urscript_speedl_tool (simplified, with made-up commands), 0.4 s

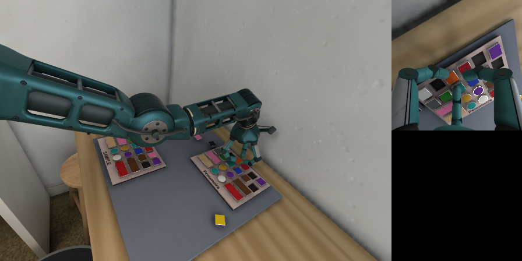R 218 443 467, 11 98 -16, -44 -10 -89, 32, tips 0 -25 137, 19 11 135, -23 13 137. Base. Camera 476, 7 58 81, 99 -12 0

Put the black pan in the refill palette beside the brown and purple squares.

speedl(in_tool([0.001, 0.001, -0.009, 0.00, 0.00, 0.00]), a=5)
rq_move(197)
set_thumb([0.000, 0.002, 0.000])
set_index([0.001, 0.000, 0.003])
set_middle([0.003, 0.000, 0.000])
set_base([0.000, 0.000, 0.000])
